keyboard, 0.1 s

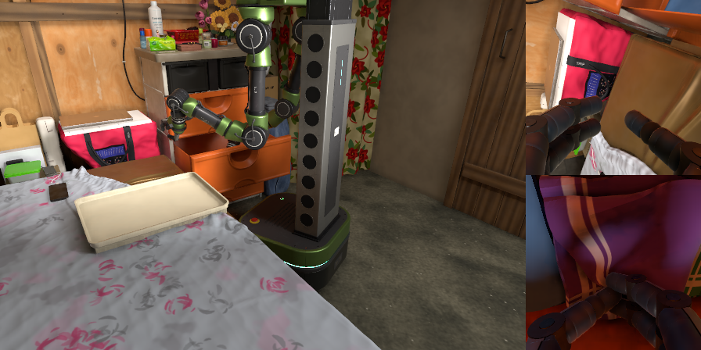R -151 847 1883, 24 96 -12, 82 -14 55, 0, tips 0 -2 143, 12 2 146, -12 0 145. L -436 501 1582, -55 51 66, 45 85 -28, 20, tips 0 19 146, 12 -18 146, -12 -18 146. Base. Camera 1192, 0 41 91, 100 0 0

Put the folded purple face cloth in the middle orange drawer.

R> a2 s1 L> x1
